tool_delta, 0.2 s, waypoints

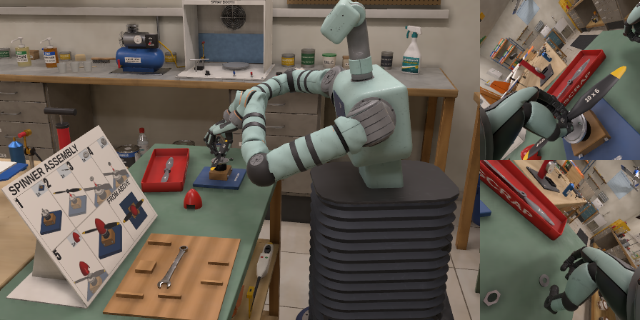R -92 659 1807, 0 100 0, -98 0 18, 18, tips 13 18 91, 14 61 92, 6 36 62. L -72 586 1567, -8 100 -1, 99 8 -6, 13, tips 14 -25 104, 20 -50 105, 5 -52 106. Base. Camera 683, 0 36 93, 100 1 0

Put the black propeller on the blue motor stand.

R499499499500500500499t500500500i500500500m500501499 L500501511500500499487t500487496i499507497m500508497 B500500500
